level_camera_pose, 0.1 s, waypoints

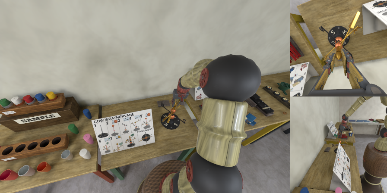R 238 715 579, 1 97 23, -100 1 -1, 23. Base. Camera 1740, 0 74 67, 100 0 0
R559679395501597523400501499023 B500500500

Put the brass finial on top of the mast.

R559679395508598521407500536013
